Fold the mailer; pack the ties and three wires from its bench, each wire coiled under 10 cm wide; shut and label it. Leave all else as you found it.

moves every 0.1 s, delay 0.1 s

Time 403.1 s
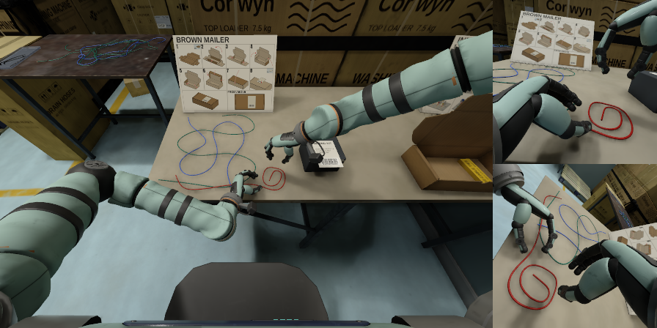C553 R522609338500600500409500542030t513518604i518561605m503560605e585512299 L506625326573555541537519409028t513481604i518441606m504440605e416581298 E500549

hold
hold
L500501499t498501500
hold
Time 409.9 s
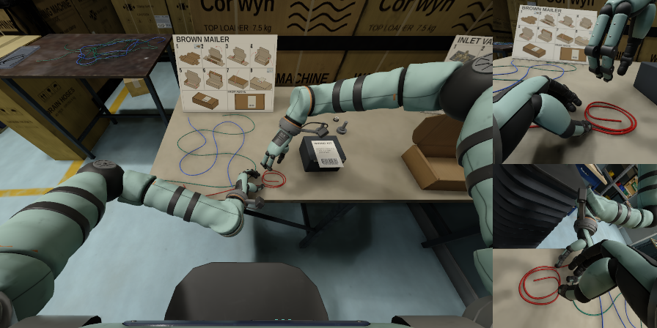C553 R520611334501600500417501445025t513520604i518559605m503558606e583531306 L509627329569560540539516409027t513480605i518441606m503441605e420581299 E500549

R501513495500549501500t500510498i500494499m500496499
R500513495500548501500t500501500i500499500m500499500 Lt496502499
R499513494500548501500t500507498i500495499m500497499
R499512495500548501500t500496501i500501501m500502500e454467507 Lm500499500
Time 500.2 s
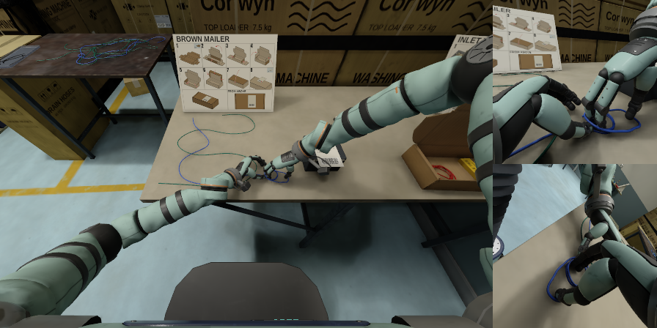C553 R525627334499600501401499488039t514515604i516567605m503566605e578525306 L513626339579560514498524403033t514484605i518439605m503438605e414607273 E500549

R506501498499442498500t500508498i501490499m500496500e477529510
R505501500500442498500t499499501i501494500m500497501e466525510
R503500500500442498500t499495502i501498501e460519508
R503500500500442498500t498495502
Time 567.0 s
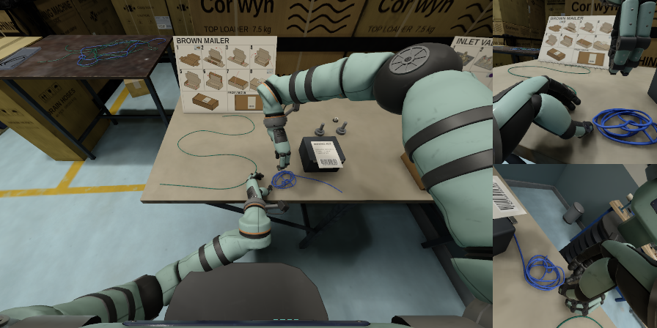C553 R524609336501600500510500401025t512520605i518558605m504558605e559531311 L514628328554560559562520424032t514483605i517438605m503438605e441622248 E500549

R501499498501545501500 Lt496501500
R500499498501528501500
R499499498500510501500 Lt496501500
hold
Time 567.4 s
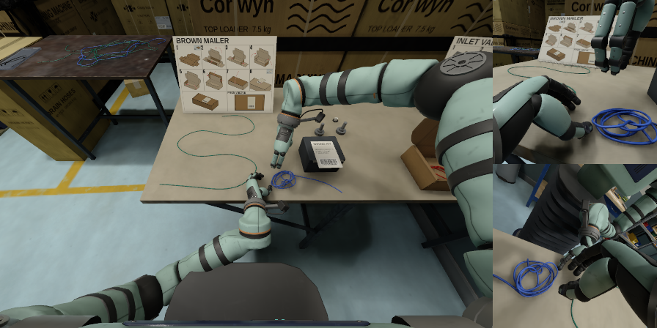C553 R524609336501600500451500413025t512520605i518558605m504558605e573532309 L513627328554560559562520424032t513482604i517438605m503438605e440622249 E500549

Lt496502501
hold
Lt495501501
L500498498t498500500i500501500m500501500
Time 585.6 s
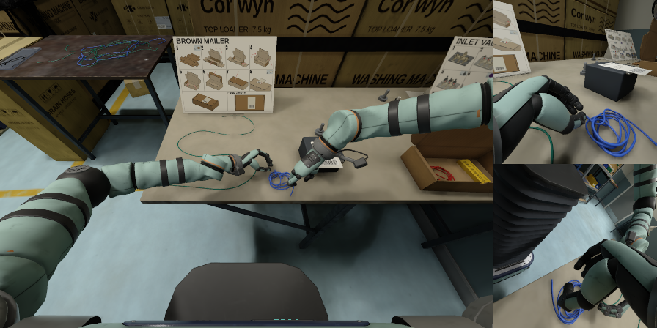C553 R537613318500600500407500463014t514519591i514556592m505536562e602526293 L518623340578560484466520408000t514463600i517453602m504449603e411581296 E500549

R500499499500515501500t501504499i501496498 L521498495t499511504i500495503m500498502
R500498499500515500500t501509497i502490496m500500498 L519503495t499506502
R499498499500515500500t500501500i500499500m501500500 L512506496i500498501
R499498499501515500500i499503502m500500501 L505508498
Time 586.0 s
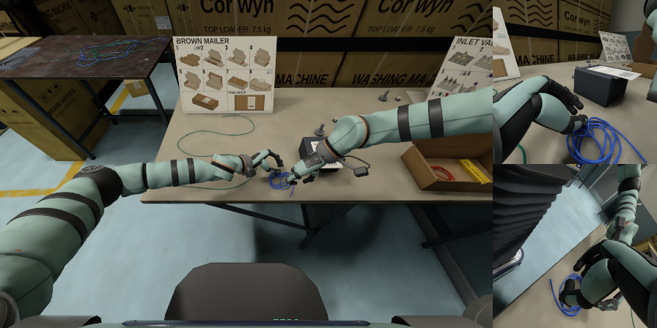C553 R537613318500600500401500485007t515525590i515552590m505537562e604524290 L526622338578560483464522409011t513472604i517448606m503447605e417583297 E500549

R499499498501514500500 L500509499
R499498498500514500500 L499508499
R499498499500515500500i500501500 L499504499
R499499499500515500500
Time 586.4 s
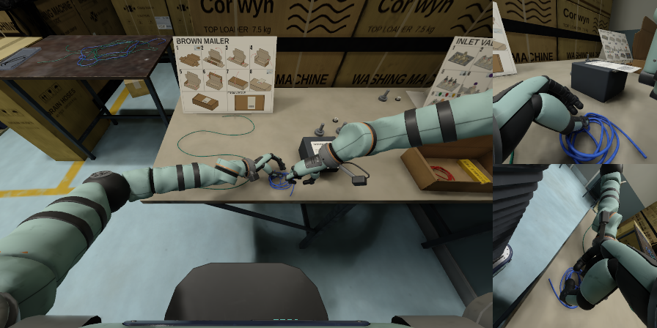C553 R537613318500600500400500507009t514524590i515554592m505537563e605520289 L528626338578560483464522409013t513473605i517447606m503447605e420587296 E500549

R499499499500515500500 Lt499501500
R499499499500515499500
R499498499500514499500 L499499499
R499498499500513500500 Lt498502500
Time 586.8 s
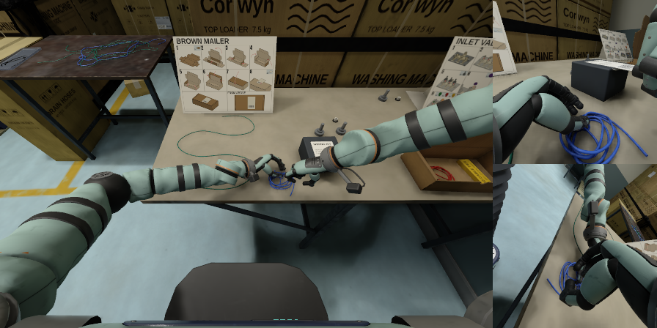C553 R536613319500600500405500530009t514524590i515555592m505537563e600513290 L528626338578560484464522409013t514473604i517447606m503447605e420587296 E500549

R500498499500508500500
hold
Lt498502500
R499499499501500500500
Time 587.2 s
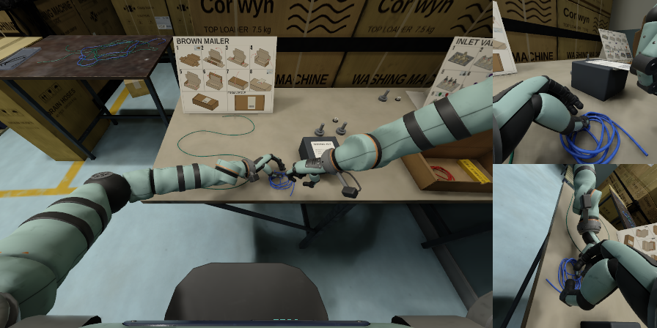C553 R537613319500600499409500542009t514524590i515555592m505537563e596510291 L528626338578560484464522409013t514473604i517447606m503447605e420587296 E500549

hold
Lt497502501
hold
hold
R498510500t500501500i500498500 L499500499
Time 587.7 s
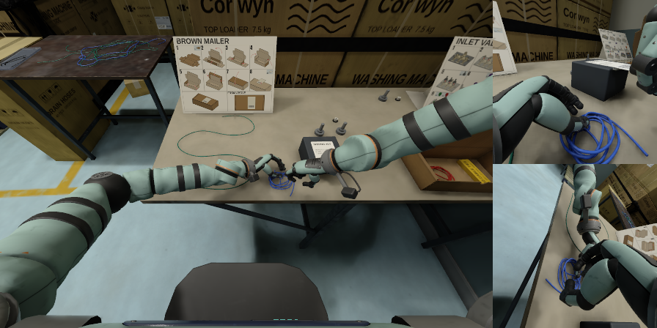C553 R537613319500600500409500542009t514524590i515555592m505537563e596509291 L528626338578560484464522409013t513474605i517447606m503447605e420587296 E500549

R496522501t500504499i500496499m500500498 Lt497503500
R496526502t500501500i500499500m501500500
R496525501m501500500 L500500500
R497520500m500500501 L500500499
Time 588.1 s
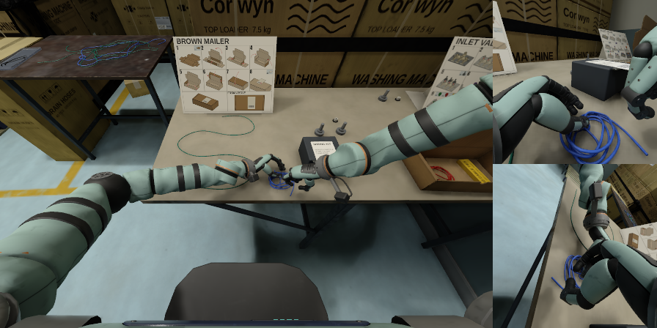C553 R536621319500600500409500542006t514526590i515552591m505536562e594516296 L528627338578560484464522409013t513473605i517447606m503447605e420587296 E500549

R499516499i500501500
R500515499
R500514499
R500507499
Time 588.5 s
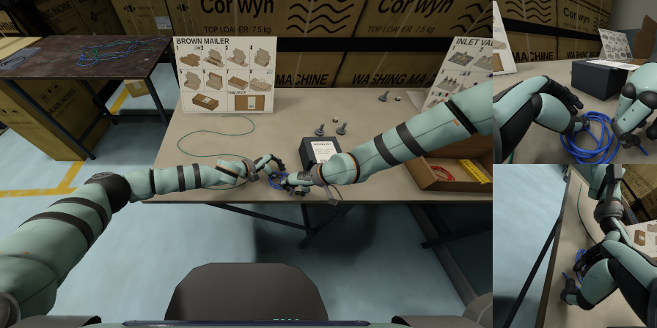C553 R535630320500600500409500542007t514525590i515554592m505536562e593524299 L528627338578560484464522409014t513474604i517447606m503447605e420587296 E500549

R500501499
hold
Rt500503500i500498500
Rt500505500i500496500
Lt496504500
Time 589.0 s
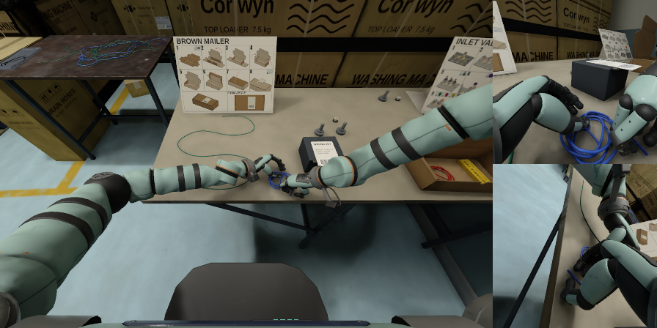C553 R535632320500600500409500542006t514526590i515553591m505536562e593526300 L528627338578560484464522409014t513474604i517447606m503447605e420587296 E500549

Ri500496501
Rt500502500i500496501
Ri500496501
Rt500503500i500495500
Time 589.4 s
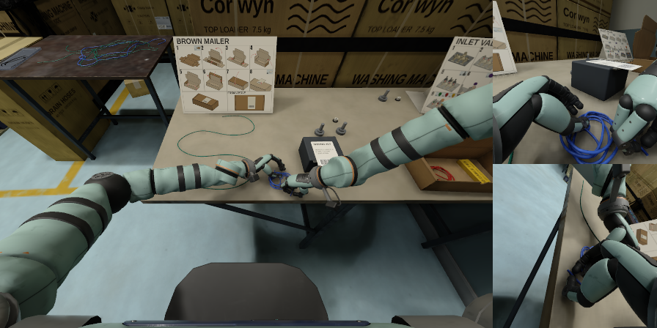C553 R535632320500600500409500542000t514530590i515548591m505536562e593526299 L528627338578560484464522409014t513474604i517447606m503447605e420587296 E500549

Rt500503500i500495500
Rt500504500
Rt500504500i500496500
Rt500504500i501496499 Lt497502501
Rt500500499i500499500 Lt497501501
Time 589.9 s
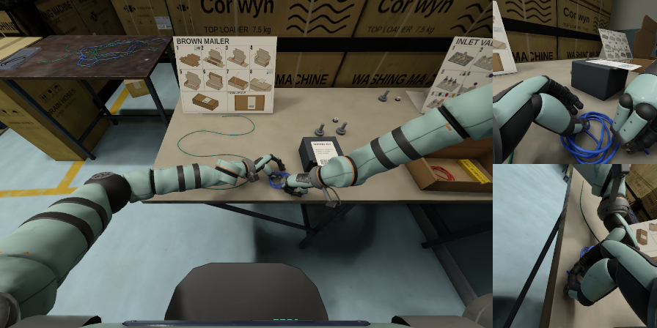C553 R535632320500600500409500542000t514533591i516544592m505536562e593526300 L528627338578560484464522409015t512476604i517447606m503447605e420587296 E500549

Rt501503498i501497498m500500499
Rt501506497i501494497m500500498
Rt501508496i501493496m500500497 Lt498501500
Lt498500500
Rt501507496m500500497
hold
Rm500500497
Lt499500500
R500496500m500500497 Lt499500499
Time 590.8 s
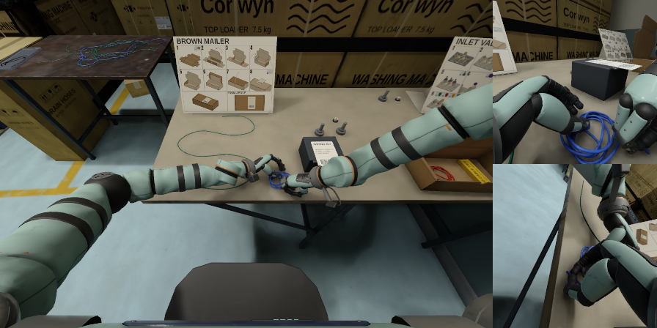C553 R535632320500600500409500542000t515533591i516544592m505537558e593526300 L528627338578560484464522409015t512475605i517447606m503447605e420587296 E500549

R499492500
R498489501500503500500m500500498 Lt499500499
R497489501500506500500m500501498 Lt499499500
R495491501500509500500 Lt499499500
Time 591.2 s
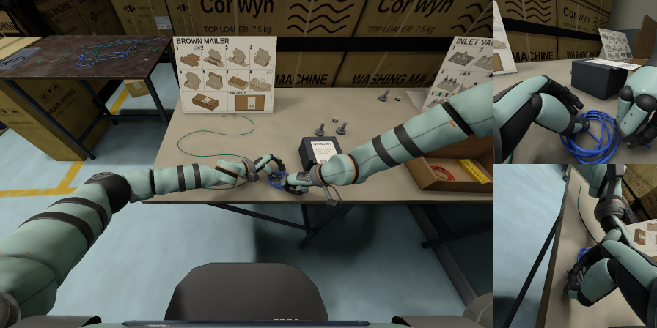C553 R535629320500600500410500544000t515533591i516544592m505537555e593523299 L528627338578560484464522409015t512475604i517447606m503447605e420587296 E500549

R494494502500513500500
R492496503500517500500
R492497504500519499500m500500499e486498506
R492498504500521499500e492504505
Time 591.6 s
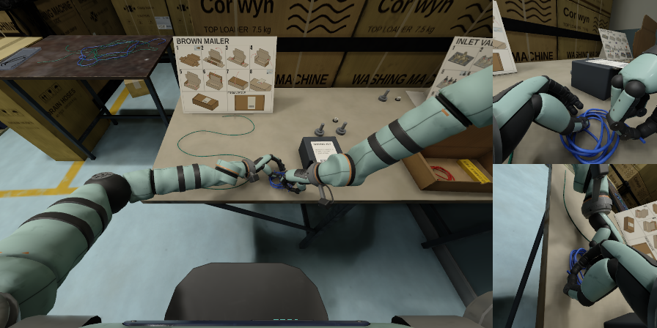C553 R532627321500600500420500560000t515533591i516544592m505538553e587519301 L528627338578560484464522409014t512474604i517447606m503447605e420587296 E500549

R493499504501522500500e495509505
R493499504501522500500e497511505 Lt499500500
R494500504500522500500e498514505
R495500505500522500500e502517504
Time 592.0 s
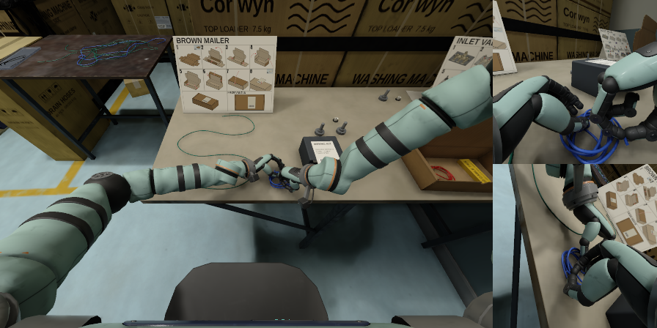C553 R529627323500600500444500583000t515533591i516543592m505538552e584522303 L528627338578560484464522409014t512474604i517447606m503447605e420587296 E500549

R495499505501521500500e502519504
R496499505501520500500e500518504
R497499504500518500500
R498498502500511500500
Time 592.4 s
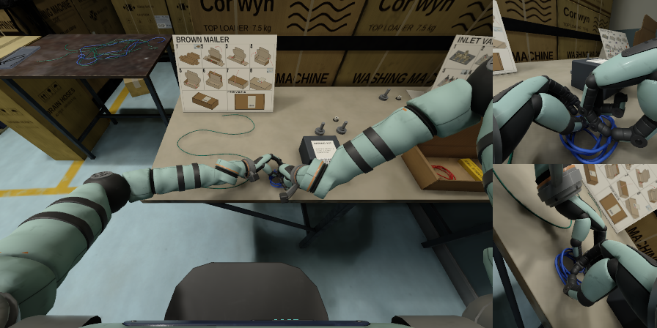C553 R528627326500600500473500596000t514532591i516543592m505538552e585529304 L528626338578560484464522409013t512473604i517447606m503447605e420587296 E500549

hold
R500499499
Lt500501501
hold
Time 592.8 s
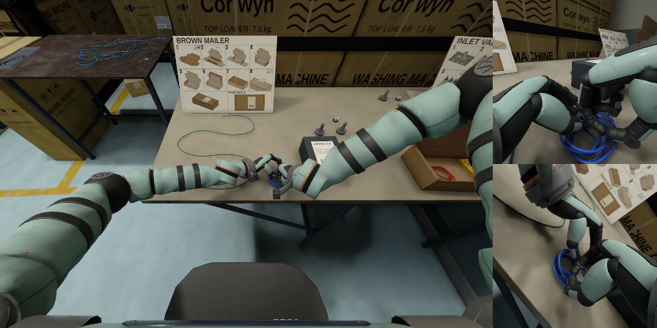C553 R527627327500600500482500598000t514532591i516543592m505538552e583530305 L528627338578560484464522409013t512473604i517447606m503447605e420587296 E500549

Rt501503497i501498498m500500502
Rt500496499i499506499m500500505 Lt500502500
Rt500491500i498512500m500498507
Rt500490501i498513501m500499507
Rt500493500m500499504
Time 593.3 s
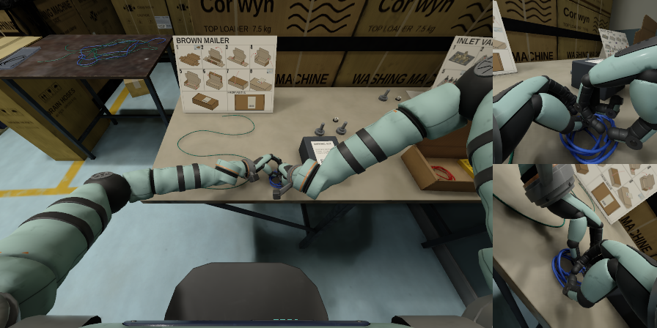C553 R527627327500600500482500598000t515529590i516548591m505537557e583530305 L528627338578560484464522409013t513473605i517447606m503447605e420587296 E500549

Ri499506501
Rm500501502 Lt500502500
R499498500i500503500
R499492499
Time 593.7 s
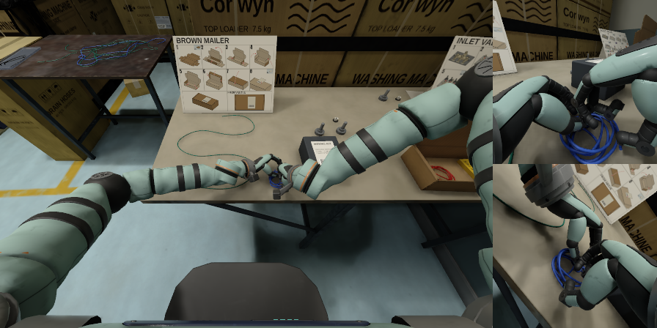C553 R527627327500600500482500598011t515523590i514556591m505536561e583530305 L528627338578560484464522409013t512474604i517447606m503447605e420587296 E500549

R500486499500499500500t499497500i499506500 L500498499
R502484500500493500500t499493501i499507500 L499493499
R503485501500486500500i499505500 L496488499
R504486502500483500500t500496500i500501500 L490484501
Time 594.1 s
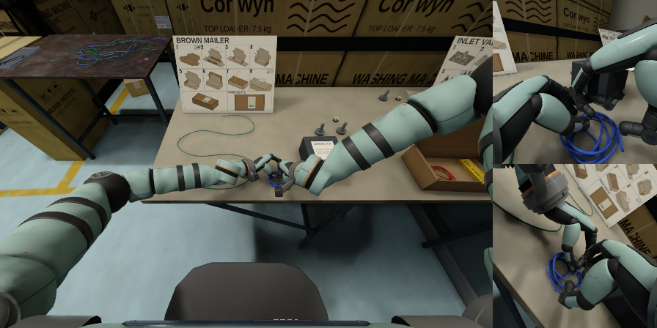C553 R528623327500600500478500598016t514520590i514561591m505537562e586526303 L528626338578560484464522409015t513475604i517447606m503447605e420586296 E500549

R504486502500483500500 L483482503t500499500
R503486503500483500500e509484490 L473483505
R503487503500483500500e506483491 L465484506
R503487502500483500500 L459488507
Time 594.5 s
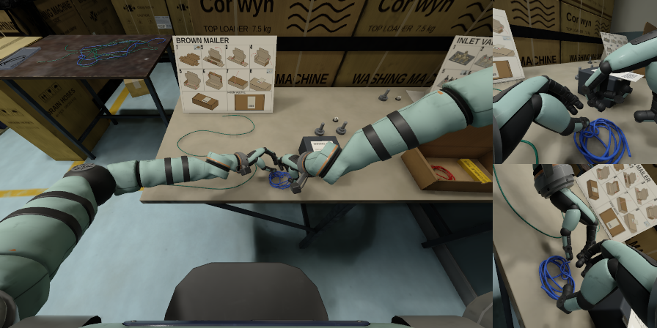C553 R529617328500600500453500588021t514516590i514563591m505537562e591519299 L520619339578560484464522409014t513475604i517447606m503447605e412580297 E500549

R503487501500484500500 L459491506
R503492501500490500500 L474496503
R501496500
L500499499
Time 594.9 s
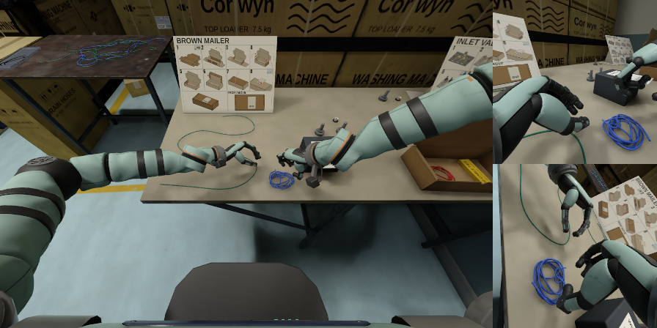C553 R531613330500600500435500576021t514516590i514562591m505537562e593514296 L505616342578560484465522409014t513474604i517447606m503447605e401572295 E500549

hold
Rt500503500i500497500 L498497499502502501500t500503500i500497500m500497500
Rt500502500i500498500 L487491499507511503500t500505500i500495500m500495500
Ri500498500 L475484499512520506500
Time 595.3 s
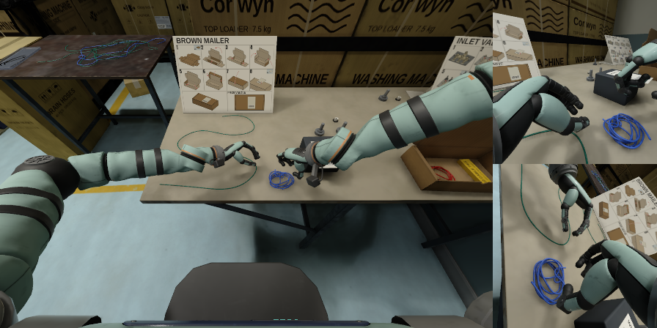C553 R531613330500600500435500576020t514517590i514562591m505537562e593514295 L504616342578561483463523410015t513474604i517447606m503447605e401571295 E500549

Rt500501500i500498500 L471481499513524507500
R500500499500503500500t500503499i501496499m500500498 L472482499513524507500
R496503497500517500500t500499500i500499500m500499500 L471482498513524508500e501464504
R492505496500531500500t500500501i500501500 L469482497514525508500
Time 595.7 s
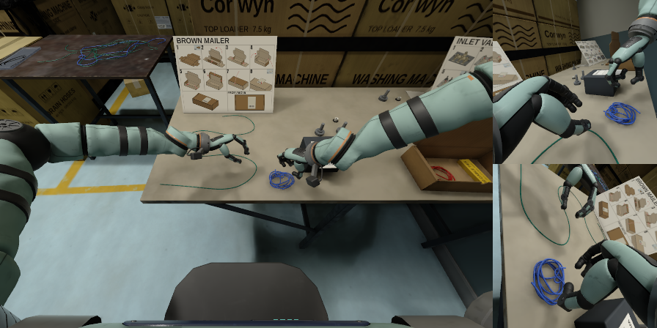C553 R531613330500600500437500577016t514519590i514559591m505537562e593514295 L493609342565571473435533432023t513479604i517442606m503443605e399552299 E500549

R490506495500538500500t500499501m500500501e476514518 L466486496514526508500
R490507494501539500500e467513520 L466490495514527508500
R490507495501539499500e469520519 L467494494513525508500
R490507495500539499500e464517518 L470498493513523508500
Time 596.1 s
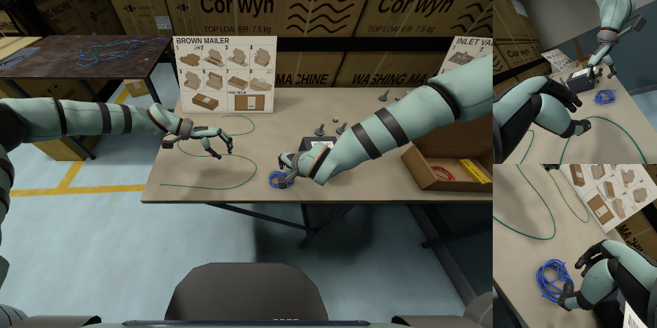C553 R527616328500600500484500599017t514519591i514560591m505537562e584520302 L478604340545584469412535469024t513479604i517442606m503442605e398541299 E500549

R491508495500538500500e457509514 L471502492513524508500
R491505496502535500500e469519512 L470500492513524507500
R495510495501524499500e495538509 L468503490513525508500
R499515497e509542504 L468504490514526508500
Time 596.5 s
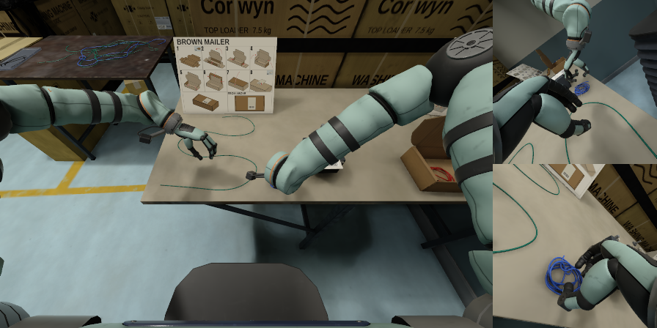C553 R523620326499600500539500592017t514519591i514560591m505537562e570527308 L464605337525593475404528508024t513479604i517442606m503442605e398536298 E500549

R501515500e507529501 L470501492514525508500
R502518498e503524501 L471503490513523508500
R501517498e502521501 L466504489512522508500
R500515499t500502499i500499500e501517500 L461503489512522507500
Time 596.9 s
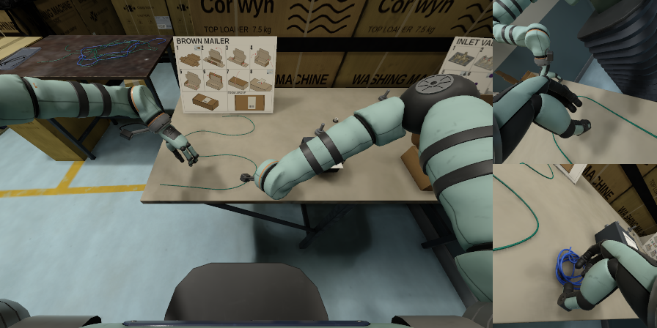C553 R522627326500600500547500588017t514519591i514560591m505537562e572541310 L449608334508599489412512546024t513479604i517442606m503442605e396532296 E500549

R500510499t500505499i500495500 L472503492508515505500
L489500496
Rt501504500i501495500
Ri501495500
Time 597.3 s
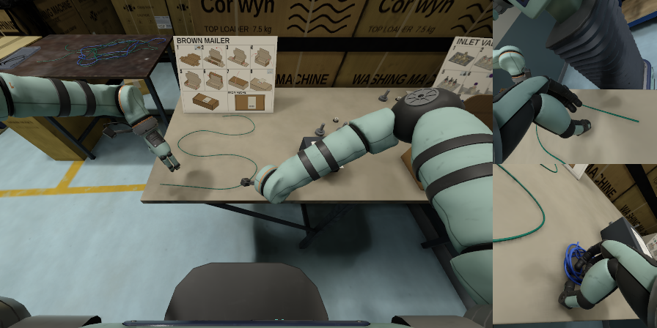C553 R523632326501600500546500589012t514522590i514557591m505537562e572546310 L438609332500600500423500564024t513479604i517442606m503442605e393528293 E500549

Ri500495500
Rt500502500i500496500
Rt500502500i500496500
Rt500503500i501496500
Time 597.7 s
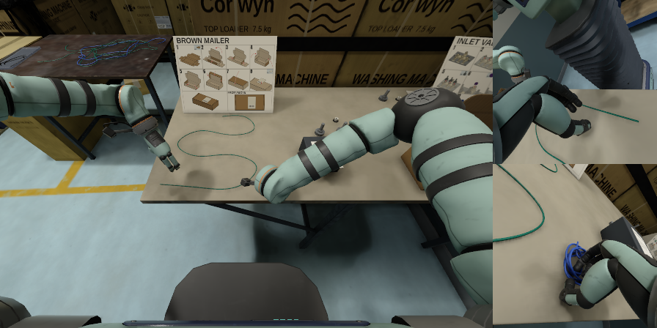C553 R522632326500600500546500589007t515525590i515551591m505537562e572546310 L438609332500600500423500564024t513479604i517442606m503442605e393528293 E500549

Rt500503500i501496500
Rt500503500i501496500
Rt500504500i500496500
Rt500504500i500496500
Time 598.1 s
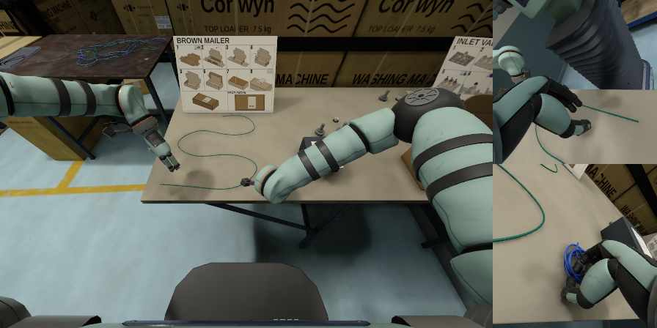C553 R523632326500600500546500589002t515528590i516547591m505537562e572546310 L438609332500600500423500564024t513479604i517442606m503442605e393528293 E500549

Rt500504500i500496500
Rt500504500i501495500
Rt500500499i501495499
Rt500503498i500497498
Rt501506497i501495496m500500498
Rt501509496i501494495m500500497
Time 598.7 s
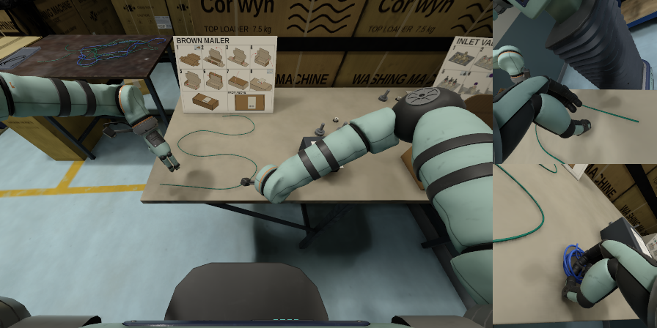C553 R523632326500600500546500589000t515529591i516544592m505537562e572545310 L438609332500600500423500564024t513479604i517442606m503442605e393528294 E500549

hold
Rm500500497
Rm500500497
hold
Rm500500497
R501496499
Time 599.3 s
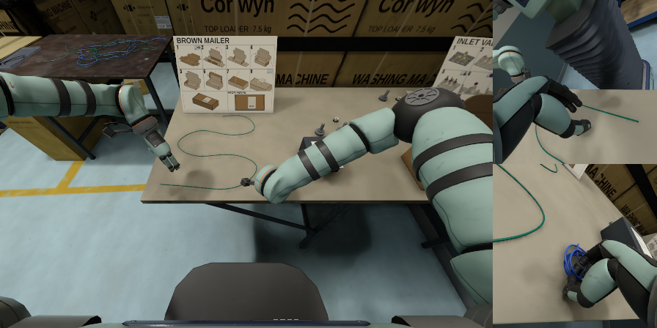C553 R523632326500600500546500589000t515531590i516544591m506537557e572546310 L438609332500600500423500564024t513479604i517442606m503442605e393528294 E500549

R501492499m500500498
R500487499m500500498
R500483499m500500498
R501475499
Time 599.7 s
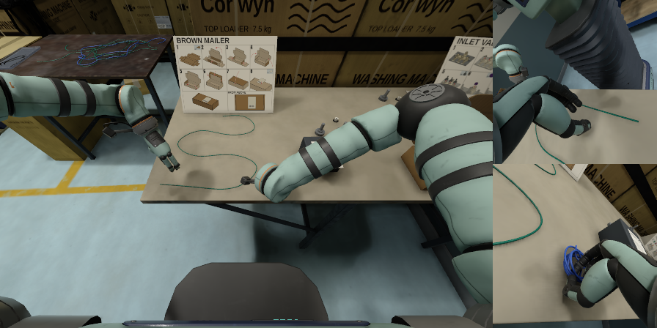C553 R522629326500600500546500589000t515531590i516544591m506537555e572543310 L438609332500600500423500564024t513479604i517442606m503442605e393528293 E500549

R501469499m500501499
R500477499m500501499
R500490499i501493497
hold
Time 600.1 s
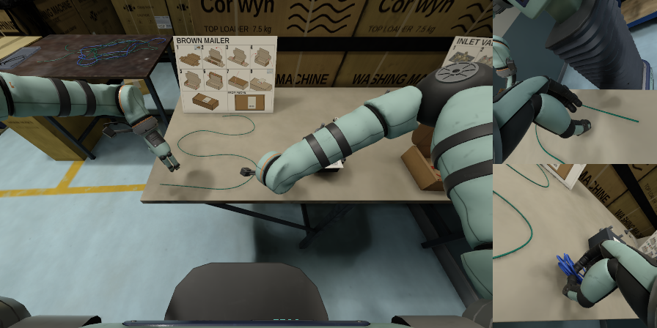C553 R522619326500600500546500589000t515531590i516544591m506538553e574535309 L438609332500600500423500564024t513479604i517442606m503442605e393528294 E500549

hold
hold
hold
R501476499
R501453499
